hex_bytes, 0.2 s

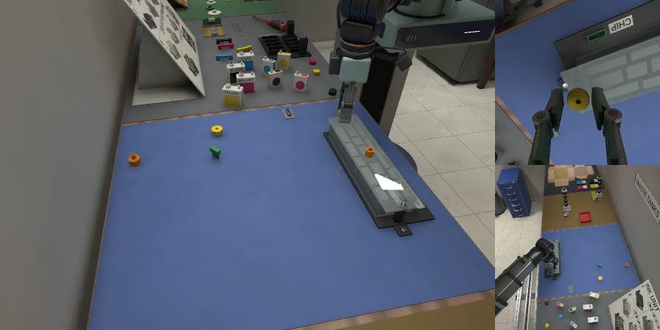R 203 416 642, 0 100 0, -15 0 -99, 35. Base. Camera 480, -2 66 75, 100 2 0

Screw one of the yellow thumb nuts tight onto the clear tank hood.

8008008008018002C0A2D800800800
